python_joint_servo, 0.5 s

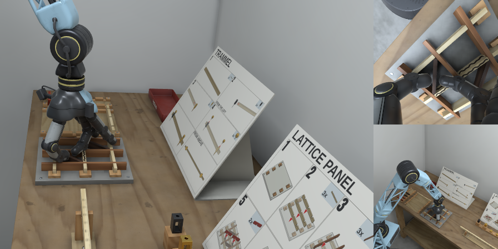R joints 49 29 9 123 -10 28 -59, 466 -346 20, 1 0 -100, 88 47 0, 13, tips 0 -20 158, 30 125 157, 0 17 160, -30 123 158. Torso joints 490. Camera 115 -1386 569, 51 78 -38, 86 -50 11
arm.servo_j([0.847, 0.510, 0.166, 2.154, -0.171, 0.483, -1.038])
arm.gripper.move(0.013)
arm.move_thumb(0.000, -0.020, 0.158)
arm.move_index(0.030, 0.125, 0.157)
arm.move_middle(0.000, 0.017, 0.160)
arm.move_ring(-0.030, 0.123, 0.158)
torso.move(0.490)

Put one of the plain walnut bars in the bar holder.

arm.servo_j([0.840, 0.512, 0.160, 2.152, -0.177, 0.488, -1.032])
arm.gripper.move(0.000)
arm.move_thumb(0.000, -0.012, 0.158)
arm.move_middle(0.000, 0.007, 0.160)
arm.move_ring(-0.030, 0.125, 0.157)
